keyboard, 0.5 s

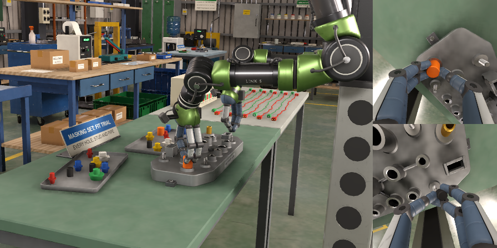R 163 345 1510, 5 100 5, 59 -7 81, 0, tips 0 -3 141, 12 18 149, -12 -3 141. L 15 359 1208, 4 100 -5, -48 7 87, 14, tips 0 15 143, 12 -16 146, -12 -17 146. Base. Camera 430, 1 22 98, 100 -3 0

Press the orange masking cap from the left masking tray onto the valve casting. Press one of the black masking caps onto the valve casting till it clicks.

R> r1 thumb 0 -3 1 index 0 2 1 middle 0 2 1 L> x14
